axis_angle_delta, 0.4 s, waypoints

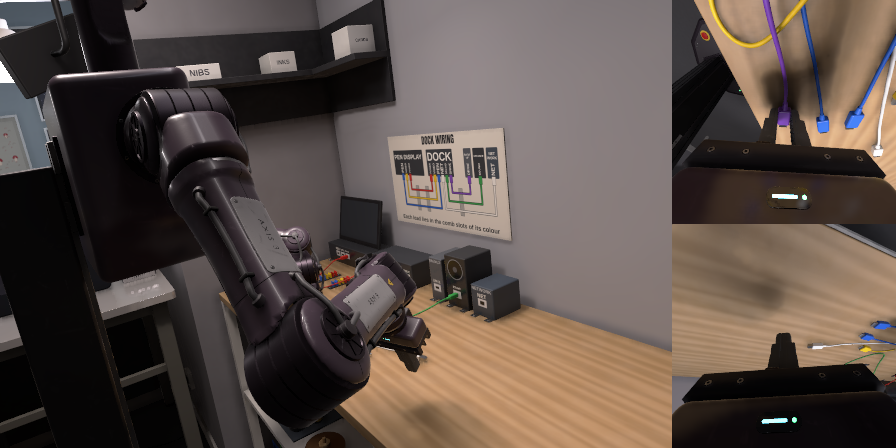R 413 -169 89, 42 13 -90, -30 95 0, 0. L 370 105 18, -11 -31 -95, 95 -33 0, 17. Base. Camera -87 -779 554, 52 83 -22, 82 -55 -15

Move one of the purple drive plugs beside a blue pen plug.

right position: 0.0 0.0 0.0
left position: 0.0 0.2 -0.1; gripper: 0.0
base: 0.0 0.0 0.0
